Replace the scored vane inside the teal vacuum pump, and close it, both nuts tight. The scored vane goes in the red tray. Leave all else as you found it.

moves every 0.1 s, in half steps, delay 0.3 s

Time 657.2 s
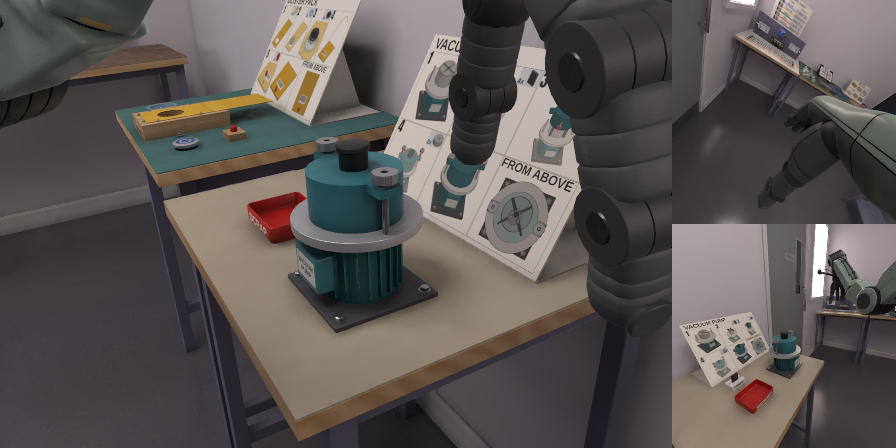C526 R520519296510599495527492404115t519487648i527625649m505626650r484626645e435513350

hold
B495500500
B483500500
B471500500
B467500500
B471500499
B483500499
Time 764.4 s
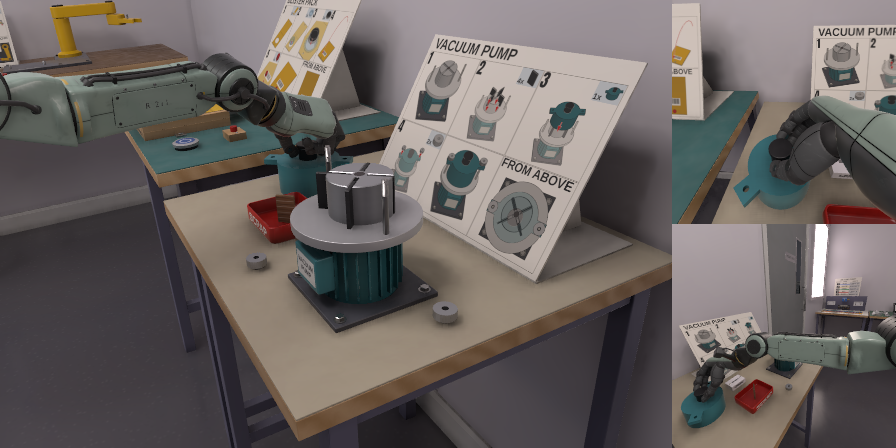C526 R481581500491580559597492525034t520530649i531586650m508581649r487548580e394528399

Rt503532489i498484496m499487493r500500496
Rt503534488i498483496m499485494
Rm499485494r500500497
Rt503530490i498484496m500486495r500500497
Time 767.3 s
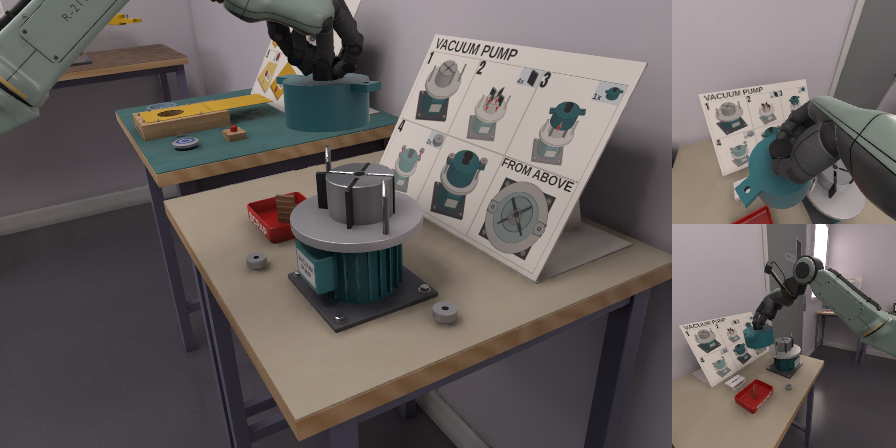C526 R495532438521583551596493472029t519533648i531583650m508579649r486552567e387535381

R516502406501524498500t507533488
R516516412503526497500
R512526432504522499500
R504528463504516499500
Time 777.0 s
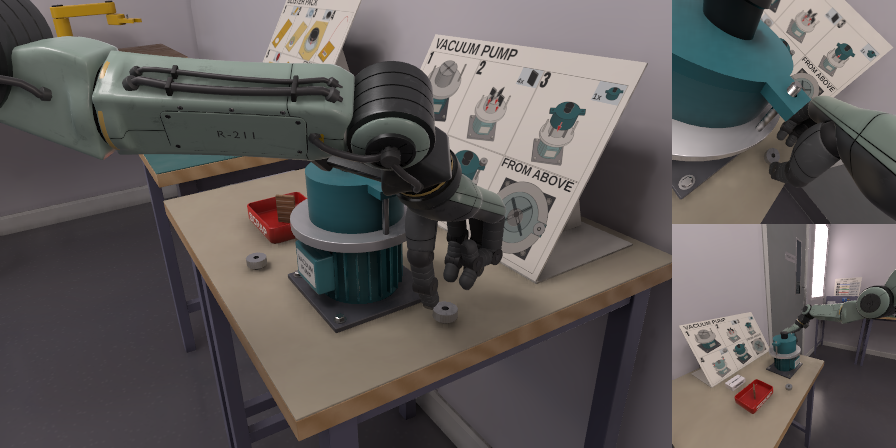C526 R527589387500600500568500573040t520527648i531586650m508585649r487549580e426513364

R502530501499500498500
R502524501
R500516500
R500508500
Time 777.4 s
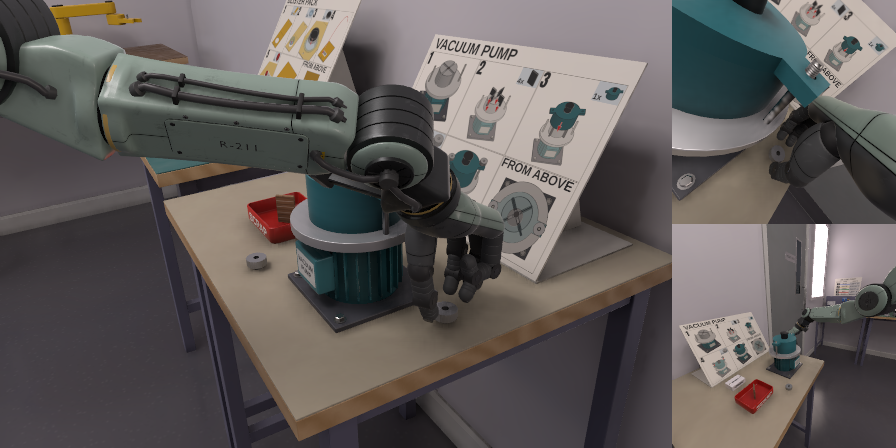C526 R527595388500600500568500573040t520527648i531586650m508585649r487549580e429511364

hold
hold
Rt500501500i500499500m500499500
Rt500505500i500496500m500496500
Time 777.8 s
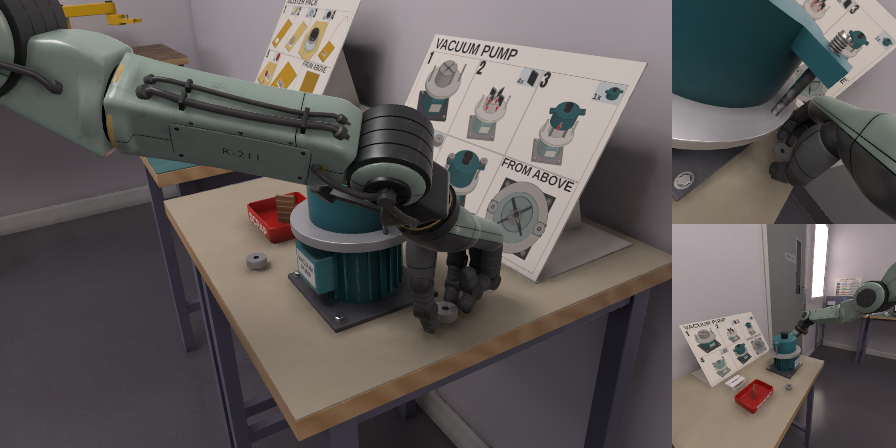C526 R527598388500600500568500573040t520526648i531586650m508585649r487549580e430510364

hold
Ri500496500m500496500
Rt500503500i500496500m500496500
Rt500503500i500496500m500496500
Ri500496500m500496500
R500500500t500504500i500496500m500496500
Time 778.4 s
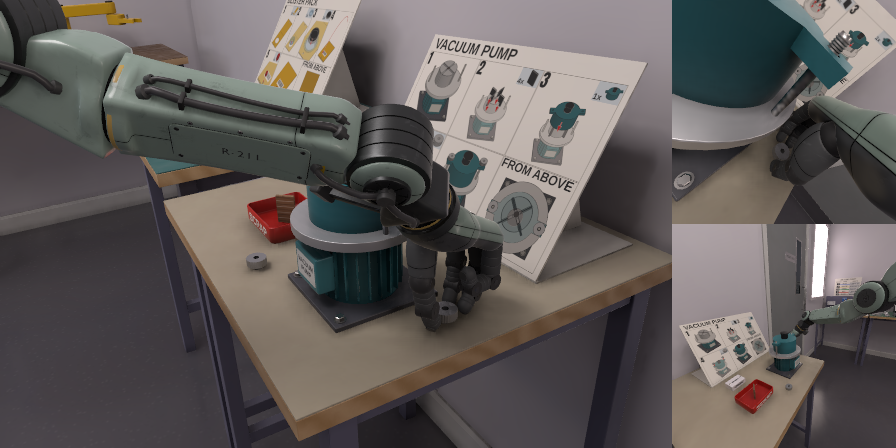C526 R527598388500600500568500573031t520531648i531581650m508581649r487549580e430510364

Ri500496500m500496500
Rt500499500i500496500m500499500
Rt500505499i500498499m500498499r500500499
Rt501515496i499495498m500494497r500500497
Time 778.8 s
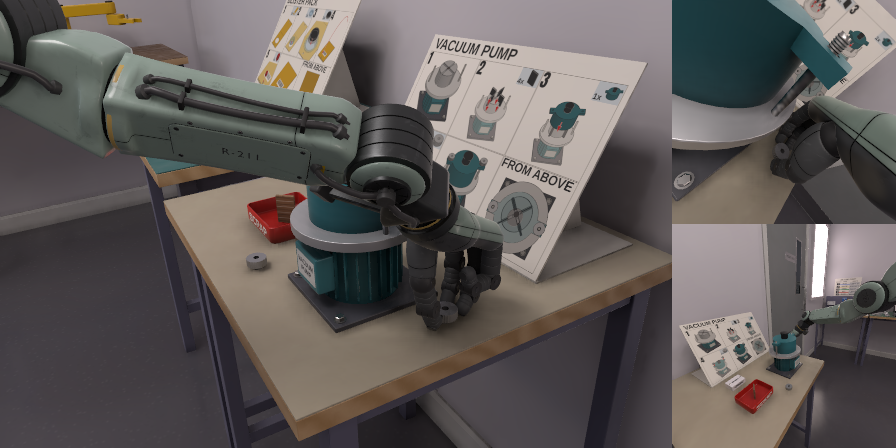C526 R527597388500600500568500573024t520533649i531577650m508576650r487549580e430510364

Rt502525493i498491497m500490496r500500496
Rt502525492i498490497m499490496
Ri498488497m499489496r500500497
Ri498487496m499488495r500500497
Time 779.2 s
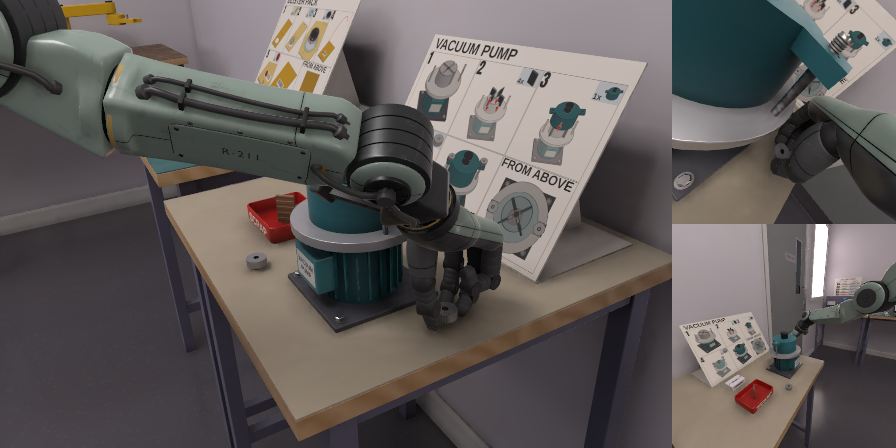C526 R527598388500600500568500573022t520535648i531575649m508575649r487549578e430510364

Rr500500497
Rr500500497
Rr500501497
R500498500
